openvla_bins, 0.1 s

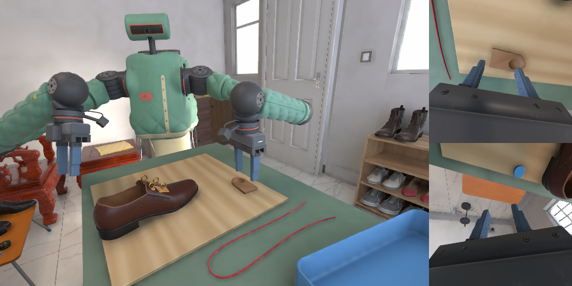R -377 71 549, -1 100 1, 89 2 -46, 43. L 92 83 615, 5 95 32, -48 -26 84, 61. Base. Camera 344, -5 -95 -32

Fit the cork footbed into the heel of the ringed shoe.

128 128 128 128 128 128 101 129 135 130 128 128 128 141 128 128 128
